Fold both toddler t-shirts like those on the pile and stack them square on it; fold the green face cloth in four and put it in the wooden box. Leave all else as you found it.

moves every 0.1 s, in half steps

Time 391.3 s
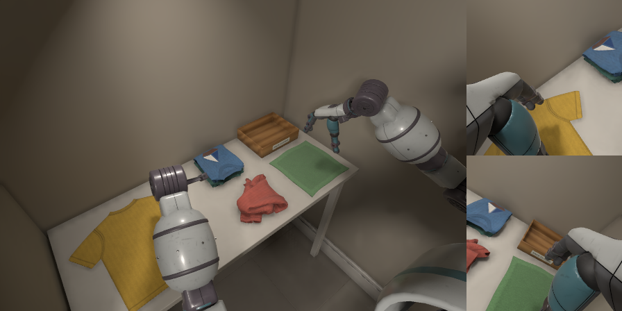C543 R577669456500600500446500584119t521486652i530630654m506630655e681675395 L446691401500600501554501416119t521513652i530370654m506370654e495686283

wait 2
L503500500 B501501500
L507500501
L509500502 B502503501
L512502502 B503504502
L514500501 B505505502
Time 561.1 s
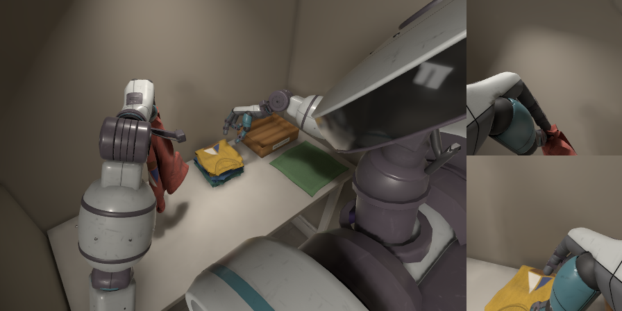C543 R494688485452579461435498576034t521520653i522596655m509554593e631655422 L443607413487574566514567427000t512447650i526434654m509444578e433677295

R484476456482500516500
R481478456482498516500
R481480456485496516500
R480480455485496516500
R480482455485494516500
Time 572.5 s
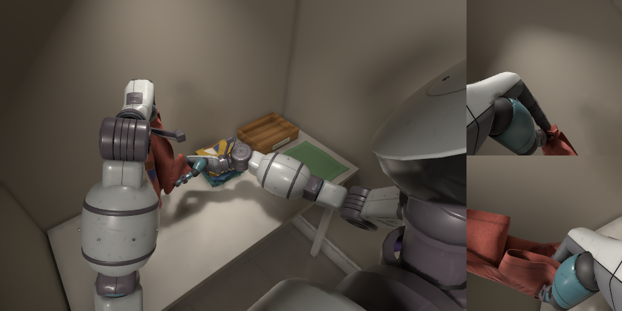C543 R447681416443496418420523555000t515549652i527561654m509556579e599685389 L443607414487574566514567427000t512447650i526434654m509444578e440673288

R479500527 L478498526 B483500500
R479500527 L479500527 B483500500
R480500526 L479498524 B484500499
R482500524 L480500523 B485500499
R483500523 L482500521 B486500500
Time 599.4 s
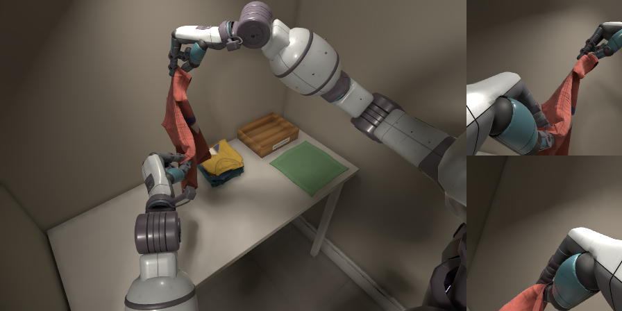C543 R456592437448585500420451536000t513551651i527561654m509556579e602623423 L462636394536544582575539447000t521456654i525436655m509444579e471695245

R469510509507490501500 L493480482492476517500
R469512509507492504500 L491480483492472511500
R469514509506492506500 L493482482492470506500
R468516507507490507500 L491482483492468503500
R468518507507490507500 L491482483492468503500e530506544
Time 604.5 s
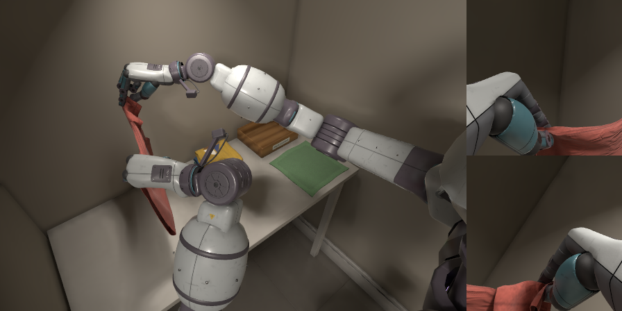C543 R413614431433574494426433493000t512552651i527560654m509556579e572635415 L440622367448566554586543530000t521455654i525437655m509444579e475689278

B500500565
B500500567
B500500562
B500500551
B500500534
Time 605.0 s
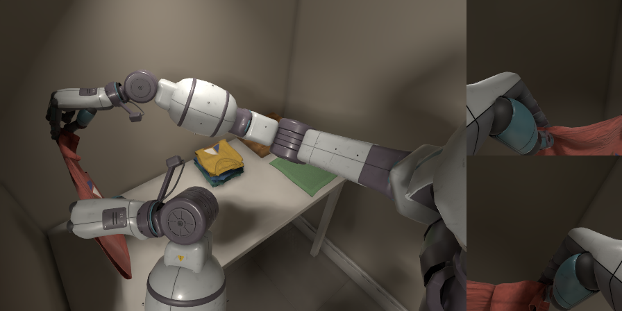C543 R382614394436574480429433478000t512551651i527560654m509556579e541635412 L422622337439566543578542547000t521455654i525437655m509444579e476689257

hold
R502500504500500500500
hold
hold
hold
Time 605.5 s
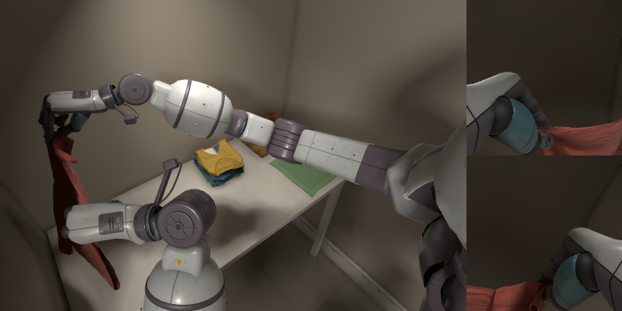C543 R381614393436574480429433477000t512551651i527560654m509556579e538635412 L422622336438566542577542547000t521455654i525437655m509444579e476689255

hold
hold
hold
hold
hold
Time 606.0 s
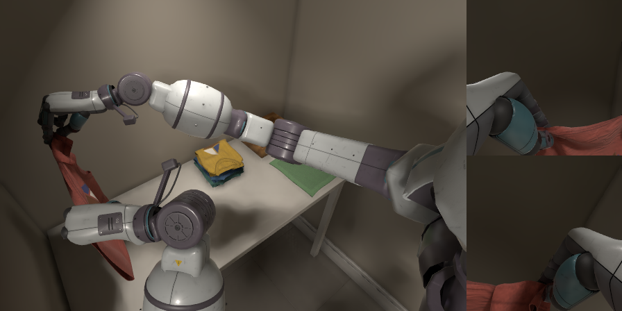C543 R381614392436574480429433477000t512551651i527560654m509556579e538635411 L422622336438566542577542547000t521455654i525437655m509444579e476689255

hold
hold
hold
hold
hold
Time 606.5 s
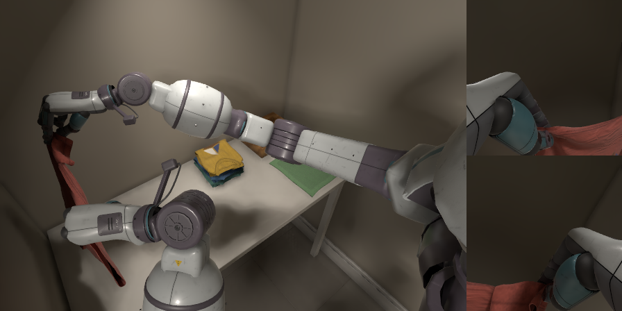C543 R381614392436574480429433477000t512551651i527560654m509556579e538635411 L422622336438566542577542548000t521455654i525437655m509444579e476689255

hold
hold
hold
hold
hold
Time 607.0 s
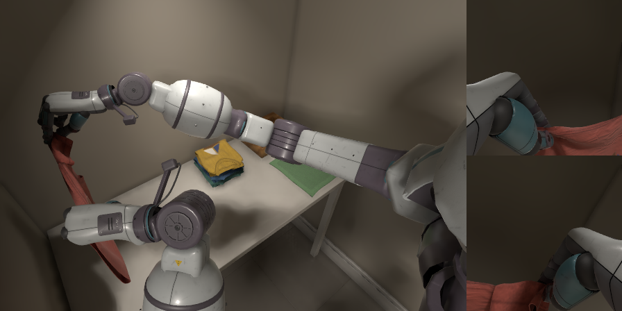C543 R381614392436574480429433477000t512551651i527560654m509556579e538635411 L422622336438566542577542548000t521455654i525437655m509444579e476689255

hold
hold
hold
hold
hold
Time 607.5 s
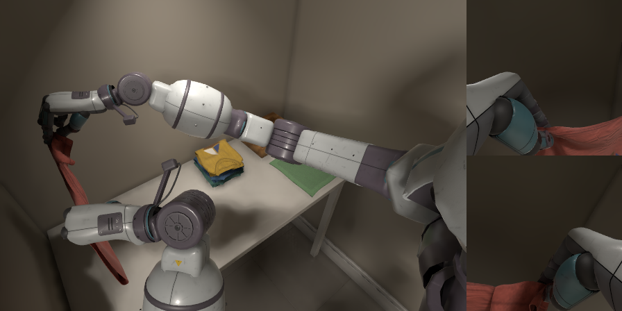C543 R381614392436574480429433477000t512551651i527560654m509556579e538635411 L422622336438566542577542548000t521455654i525437655m509444579e476689255

hold
hold
hold
hold
hold
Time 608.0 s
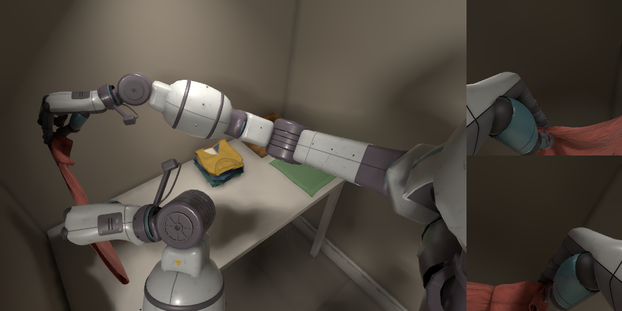C543 R381614392436574480429433477000t512551651i527560654m509556579e538635411 L422622336438566542577542548000t521455654i525437655m509444579e476689255

hold
hold
hold
hold
hold
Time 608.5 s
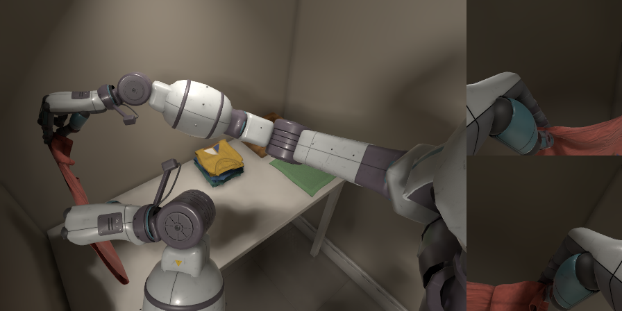C543 R381614392436574480429433477000t512551651i527560654m509556579e538635411 L422622336438566542577542548000t521455654i525437655m509444579e476689255

hold
hold
hold
hold
hold
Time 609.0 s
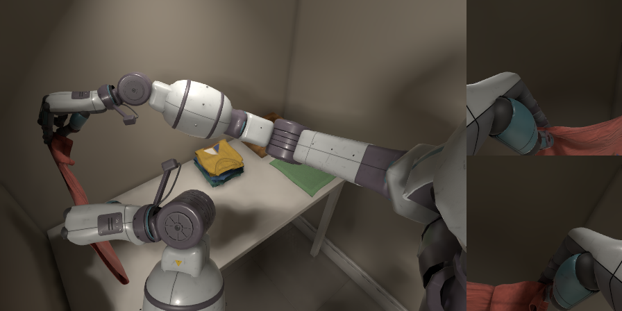C543 R381614392436574480429433477000t512551651i527560654m509556579e538635411 L422622336438566542577542548000t521455654i525437655m509444579e476689255

hold
hold
hold
hold
hold
R487512493 L492504489
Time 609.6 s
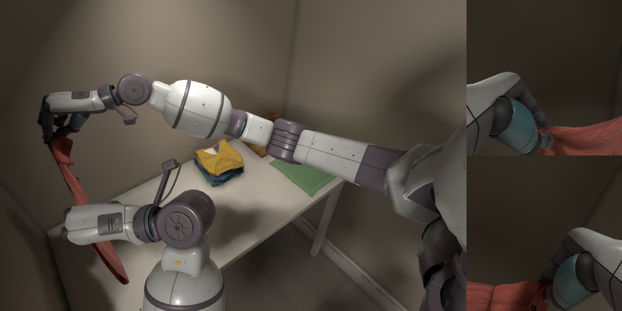C543 R381614392436574480429433477000t512551651i527560654m509556579e538635411 L422622336438566542577542547000t521455654i525437655m509444579e476689255

R475524487 L484508479498500501500
R471534484 L481514474497500504500
R475530487500498500500 L486514478
R483530493 L493516483499498503500
R489530497 L499514489498498501500
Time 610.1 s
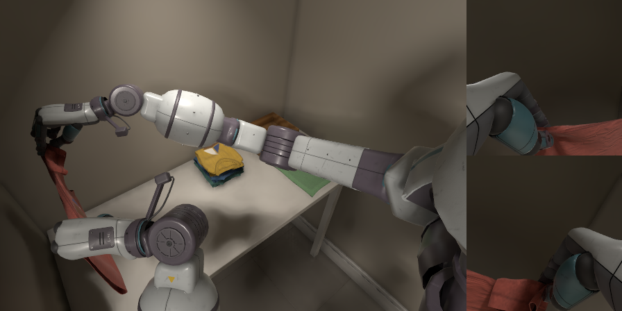C543 R374622389437574479429433476000t512551651i527560654m509556579e533638407 L418625330436566540576545548000t521455654i525437655m509444579e477691248

R494530501 L501516493496498502500e500504475
R496530500 L500518496497500504500
R499528503502498499500 L502522499
R506532506 L506524503499500503500
R516528516504498500500 L518522513
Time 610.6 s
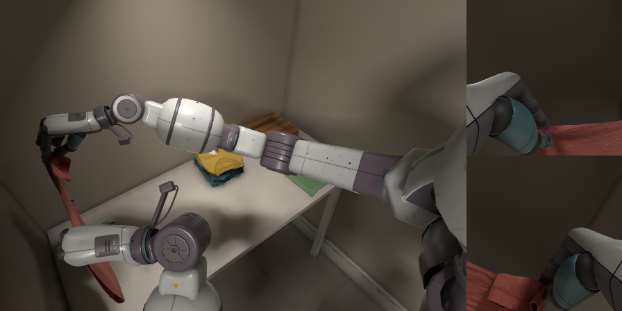C543 R374629390437575479429434475000t512551651i527560654m509556579e533641405 L419630330434565539575547547000t521455654i525437655m509444579e479692243

R527530524504498500500 L530526522498498501500
R537528530504496500500 L539528531e523512513
R545530533504496498500 L544530535e524512514
R549530535504498498500 L547532536501498502500e528512514
R550528534504498498500 L552534538e535514518
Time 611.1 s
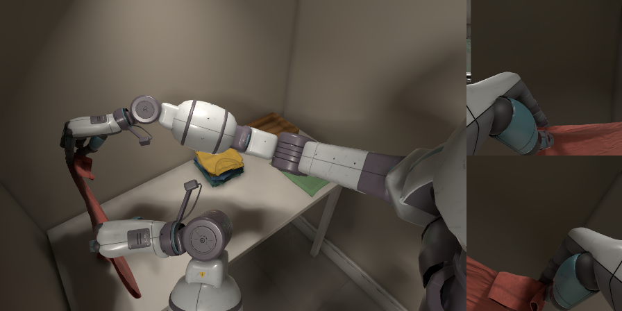C543 R385637398438576480430435471000t512552651i527559654m509556579e542645409 L429638338433564538573548548000t521455654i525437655m509444579e485695246

R552528538505496497500 L552534538499498503500e535512518
R551532536505496497500 L550536537e534512516
R545532533 L546534534e531512515
R541536530504498498500 L541536530e529510512
R536536528505498497500 L538538527e527510508
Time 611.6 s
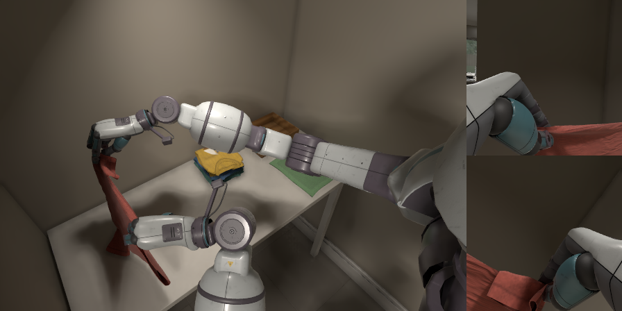C543 R396645406440578482429437467000t512552651i527559654m509556579e554649412 L441647346433564537573549548000t521455654i525437655m509444579e493698249

R535532527505498497500 L536534528
R534536525503498496500 L535538527497500499500
R534540525503498496500 L535538527
R535538527505498497500 L535538527
R534540525505498497500e532504508 L534540525499502498500e523506505
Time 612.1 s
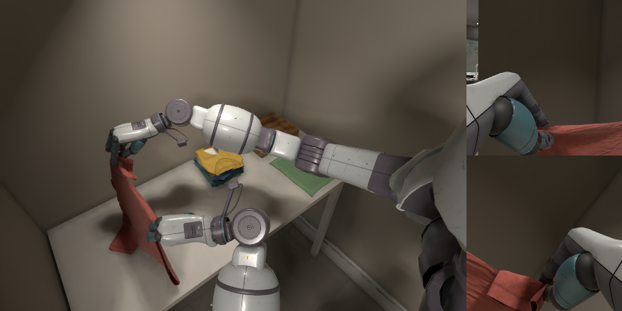C543 R405655413442580484429440463000t512552651i527559654m509556579e561652413 L450656353433565536573549548000t521455654i525437655m509444579e500700251

R534540525505498497500 L534540525e520504503
R532542526505498497500 L533540523499500498500e522504504
R531542524504498498500 L533544523e526506506
R531542524503498496500 L531544524499500498500e526506506
R533544523504498495500 L531544524e525506505
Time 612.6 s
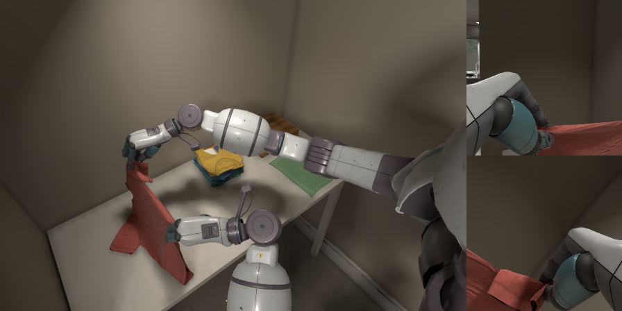C543 R413666419444582486428443460000t512552651i527559654m509556579e569654414 L458667359433566536573549547000t521455654i525437655m509444579e506702252

R528536521505498497500 L529538523499500498500e522504506
R518528513 L519528515
R506514503
hold
hold
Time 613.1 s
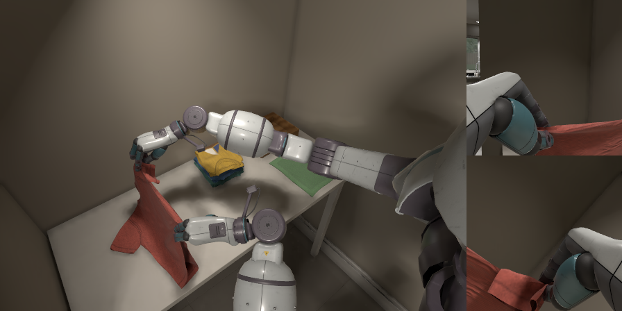C543 R417670422444582487428445459000t511552651i527559654m509556579e572655414 L461671362434566535574548547000t521455654i525437655m509444579e509702253

L501500497
hold
hold
hold
R500500500
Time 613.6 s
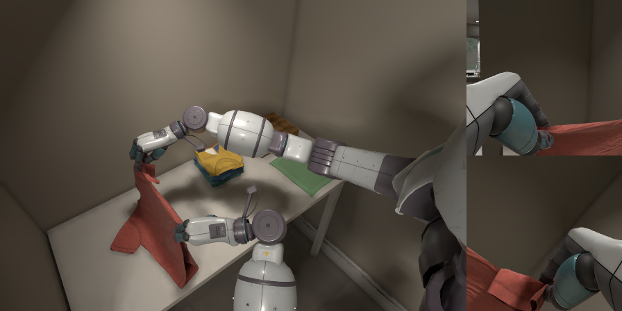C543 R417670422445582487428445459000t511552651i527559654m509556579e572655414 L461671362434566535574548547000t521455654i525437655m509444579e509702253

hold
hold
L502500499
hold
hold
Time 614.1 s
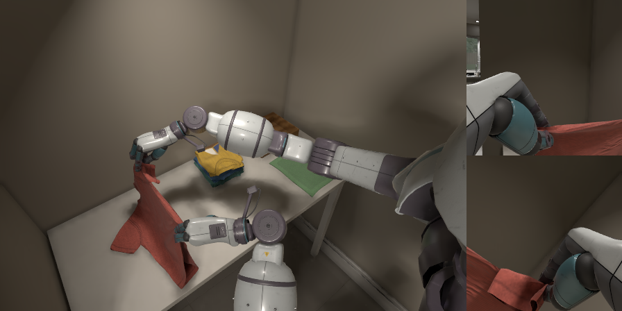C543 R417670422445582487428445459000t511552651i527559654m509556579e572655414 L461671362434566535574548547000t521455654i525437655m509444579e509702253

hold
hold
hold
hold
hold
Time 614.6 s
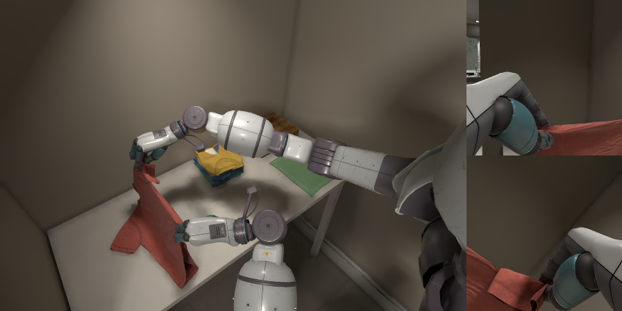C543 R417670422445582487428445459000t511552651i527559654m509556579e572655414 L461671362434566535574548547000t521455654i525437655m509444579e509702253

R512510509502498499500 L513510511498500501500
R524522519501498497500 L528520521497500499500
R530530527501498497500 L536528528496498497500
R531530529501498497500 L536528528496498497500e519498522
R530528527503498496500 L533528528e496494522
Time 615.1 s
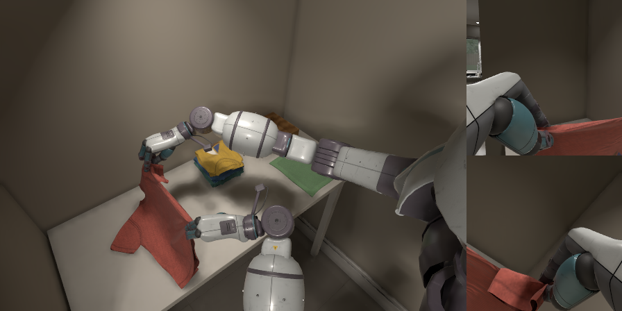C543 R423675427446583487427446457000t511552651i527559654m509556579e575656414 L468677367434568533574549547000t521455654i525437655m509444579e514702257

R529530523 L530530527497500499500e480490522
R528532521502498495500 L529532525496498497500e488492525
R528532521 L530530527e487490527
R529530523503498496500 L533530528496500497500e481488528
R528534523503498496500 L532532526495500496500e473486530
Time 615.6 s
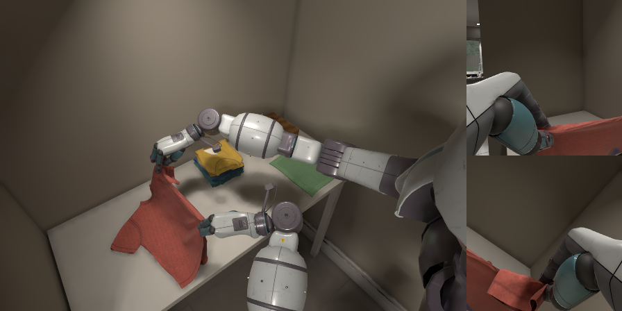C543 R430684432449585488426449455000t511552651i527559654m509556579e579657414 L476685374434569531574550546000t521455654i525437655m509444579e510700263

R527530524503498496500 L529532525495498496500e478484530
R527532524 L529532523e495488528
R526532522502498495500 L529532525495500496500e511494524
R527536520 L531534524e520500521
R525534521503498494500 L529532525497502495500e520498521
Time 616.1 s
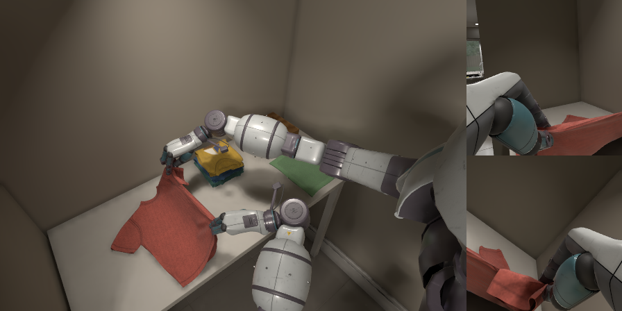C543 R437692438452587488425452453000t511552651i527559654m509556579e582657414 L484693380436572528575549545000t521455654i525437655m509444579e509698270

R525534521503498494500 L527534524496502493500e521498518
R523532522503498494500 L526534522496502493500e519496519
R525538521503498494500 L528536521496500493500e521498518
R525538521503498494500 L526538522496500493500e517496518
R525536521503498494500 L527536524498502492500e517496518
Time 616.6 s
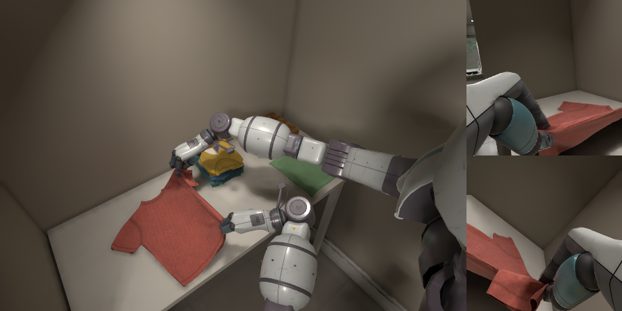C543 R443701443457590490424458451000t511552651i527559654m509556579e584657414 L491702386440576526578546543000t521455654i525437655m509444579e514697275

R522536520503500494500 L526536522496502493500e510494518
R522538520503500494500 L525538521496502493500e510494518
R524540519504498495500 L525538521497502495500e508492519
R521536518504498495500 L522536520499502494500e508494519
R515526510 L516524512e504496512
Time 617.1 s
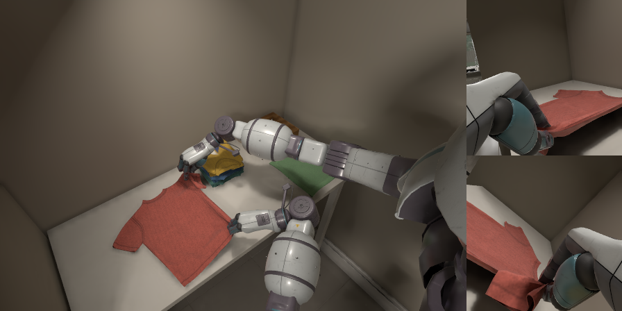C543 R449711448461592492423463449000t511552651i527559654m509556579e584658414 L497712391445579525580543541000t521455654i525437655m509444579e517695279

R505510504
hold
L500500500499500498500
hold
hold
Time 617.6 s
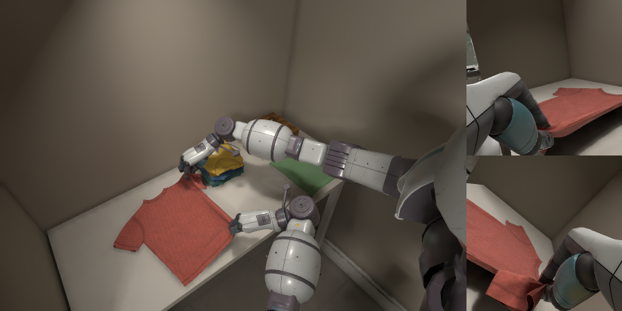C543 R449711448461592492423463448000t511552651i527559654m509556579e584658414 L497712391445580525581543541000t521455654i525437655m509444579e517695280

hold
hold
hold
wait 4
R492496493505500493500 L493498495502502492500e484502491
R483494486511500483500 L487498489506502481500e468502483
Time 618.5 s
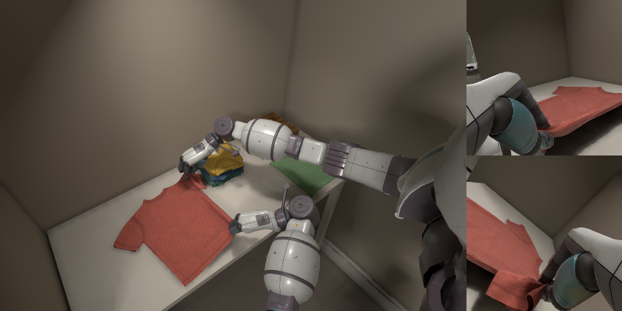C543 R448711448464593494422466448000t511552651i527559654m509556579e584657414 L497712391448582526582540540000t521455654i525437655m509444579e516695280

R476490481514500479500 L482498487507504476500e459500479
R478494480514500479500 L483500486506504474500e459500479
R481498481514502479500 L486502487506504474500e457498480
R482498483513502477500 L486502487507502476500e456498481
R480496484512500480500 L485500490507502476500e454494482
